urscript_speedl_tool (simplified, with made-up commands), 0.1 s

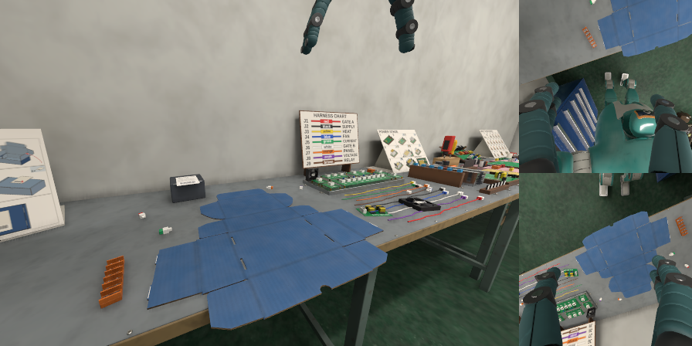R 147 -129 298, 0 100 0, -100 0 -3, 126, tips 0 -75 146, 12 74 147, -12 74 147. L -167 -162 130, 1 100 0, 100 -1 3, 126, tips 0 75 145, 12 -74 147, -12 -74 147. Base. Head -2 14. Camera 1066, 0 25 97, 100 0 0

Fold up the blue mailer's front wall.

right: speedl(in_tool([0.000, 0.000, 0.000, 0.00, 0.00, 0.00]), a=5)
right: rq_move(0)
right: set_thumb([0.000, 0.000, 0.000])
right: set_index([0.000, 0.000, 0.000])
right: set_middle([0.000, 0.000, 0.000])
left: speedl(in_tool([0.000, 0.000, 0.000, 0.00, 0.00, 0.00]), a=5)
left: rq_move(0)
left: set_thumb([0.000, 0.000, 0.000])
left: set_index([0.000, 0.000, 0.000])
left: set_middle([0.000, 0.000, 0.000])
set_base([0.004, -0.124, -0.07])
set_head([0.00, 0.00])
